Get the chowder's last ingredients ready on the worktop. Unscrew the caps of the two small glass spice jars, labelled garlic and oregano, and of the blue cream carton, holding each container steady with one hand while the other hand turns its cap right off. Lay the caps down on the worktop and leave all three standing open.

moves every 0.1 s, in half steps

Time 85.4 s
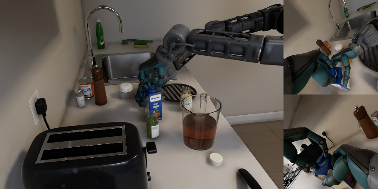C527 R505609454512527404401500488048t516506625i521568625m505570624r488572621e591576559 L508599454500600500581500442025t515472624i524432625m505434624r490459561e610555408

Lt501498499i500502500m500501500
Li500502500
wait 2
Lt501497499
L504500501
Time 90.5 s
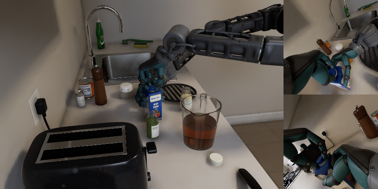C527 R505609454512527404401501488048t516506624i522568625m505570625r488573621e591576559 L507599454500600501582500442017t515469624i526436625m505438624r490459558e611555408

L502500500498492500500
L502500500500484500500i495519493r500499499
L502500500500480500500
L500500500500478500500
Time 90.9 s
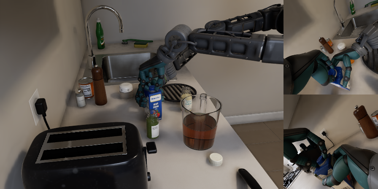C527 R505609454512527404401501488048t515506624i522568625m505571625r488573621e591576559 L507599454500600500587500451017t513469624i524436625m505437625r490458556e611553407

L500500500500478498500
L500500498500478498500
Rt491537493i499480494m500490497 L502500498500486500500t509467485m501515493r500499499
hold
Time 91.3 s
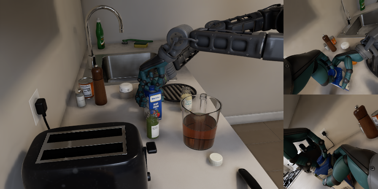C527 R505609454512527404401501488048t515506624i522568625m505571625r488573621e591576559 L507599454500600501592500462017t511469623i524437625m505437625r490458556e612552406

hold
hold
L502500500500490500500
L502500500500480498500t511467485
